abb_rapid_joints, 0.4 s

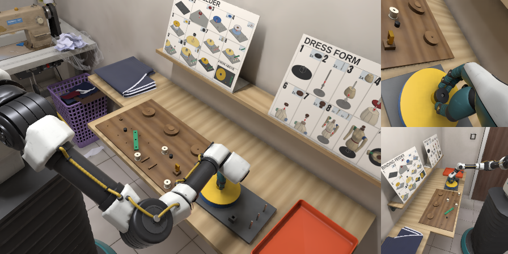R joints -1 58 89 77 -56 -32, 428 -501 73, 0 0 -100, 91 42 0, 25, tips 15 27 125, 24 68 126, 6 67 126, -10 40 65, -21 39 58. Torso joints 435. Base. Camera -245 -697 919, 67 34 -66, 51 -86 8
MoveAbsJ [-0.6,58.4,88.6,76.6,-55.8,-32.0], vmax, fine, tool0;
g_MoveTo 25.4;
Set_thumb [14.5,26.8,124.5];
Set_index [24.1,67.8,126.2];
Set_middle [6.2,66.7,125.7];
Set_ring [-9.7,40.0,65.5];
Set_little [-21.4,39.1,58.5];
Set_torso [434.9];
Set_base [0.0,0.0,0.0];

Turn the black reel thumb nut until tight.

MoveAbsJ [-8.0,57.9,96.6,56.2,-48.1,1.4], vmax, fine, tool0;
g_MoveTo 36.9;
Set_thumb [14.7,19.6,125.2];
Set_index [24.1,74.5,126.2];
Set_middle [6.3,73.9,126.7];
Set_ring [-9.7,40.1,66.6];
Set_little [-21.2,39.1,59.8];
Set_base [-0.1,-0.1,0.0];
